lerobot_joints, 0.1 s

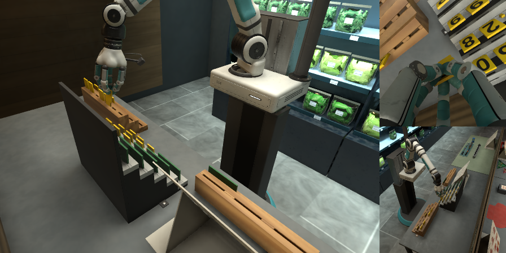R joints 25 19 105 7 45 -29, 575 -218 245, 20 0 -98, 98 -1 20, 12, tips 0 -9 146, 10 -3 147, 8 14 147, -8 14 147, -10 -3 148. Torso joints 748. Base. Camera 925 573 627, -58 -61 -55, -74 68 3
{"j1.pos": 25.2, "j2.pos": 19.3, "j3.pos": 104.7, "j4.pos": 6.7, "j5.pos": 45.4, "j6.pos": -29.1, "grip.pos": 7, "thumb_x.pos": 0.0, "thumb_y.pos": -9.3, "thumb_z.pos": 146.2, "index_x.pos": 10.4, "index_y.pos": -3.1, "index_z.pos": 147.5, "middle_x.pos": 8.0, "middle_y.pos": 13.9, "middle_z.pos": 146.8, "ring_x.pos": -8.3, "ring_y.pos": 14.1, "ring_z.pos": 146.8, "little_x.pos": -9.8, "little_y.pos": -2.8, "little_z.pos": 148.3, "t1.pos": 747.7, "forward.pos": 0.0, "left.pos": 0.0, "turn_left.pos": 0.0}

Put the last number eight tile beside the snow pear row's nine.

{"j1.pos": 21.1, "j2.pos": 22.0, "j3.pos": 98.1, "j4.pos": 6.3, "j5.pos": 47.9, "j6.pos": -24.5, "grip.pos": 0, "thumb_x.pos": 0.0, "thumb_y.pos": -6.0, "thumb_z.pos": 144.4, "index_x.pos": 5.2, "index_y.pos": -0.2, "index_z.pos": 144.5, "middle_x.pos": 5.6, "middle_y.pos": 8.3, "middle_z.pos": 144.7, "ring_x.pos": -6.9, "ring_y.pos": 9.3, "ring_z.pos": 144.8, "little_x.pos": -3.9, "little_y.pos": 1.2, "little_z.pos": 144.3, "t1.pos": 747.7, "forward.pos": 0.1, "left.pos": 0.0, "turn_left.pos": 0.0}
